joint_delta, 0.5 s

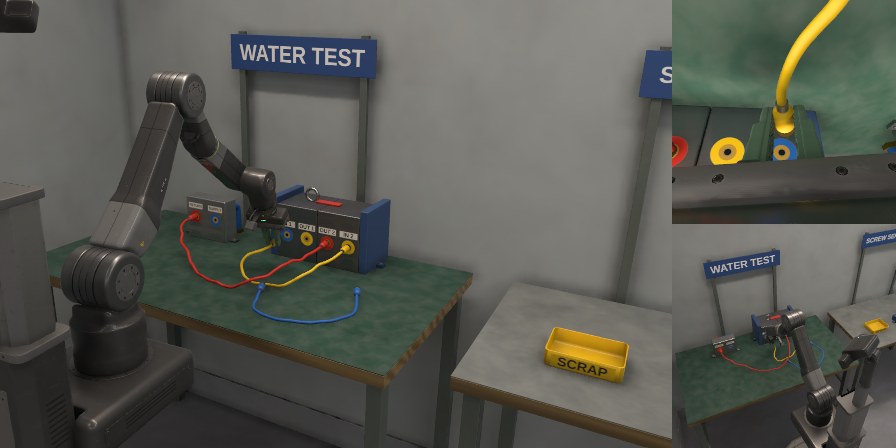R joints -3 47 78 5 28 -8, 705 -22 84, 44 6 -90, -13 99 1, 17. Torso joints 433. Base. Camera -797 -866 712, 87 37 -32, 40 -92 2

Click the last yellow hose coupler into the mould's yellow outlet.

R545533445430529621483
